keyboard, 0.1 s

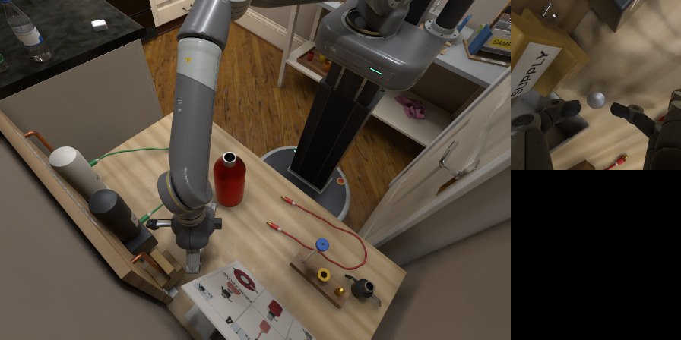R -95 727 208, 0 99 -12, -2 12 99, 47, tips 0 -36 158, 30 125 157, 0 34 160, -30 124 157. Camera 792, 7 84 54, 100 -8 0

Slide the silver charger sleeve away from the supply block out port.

> a1 f7
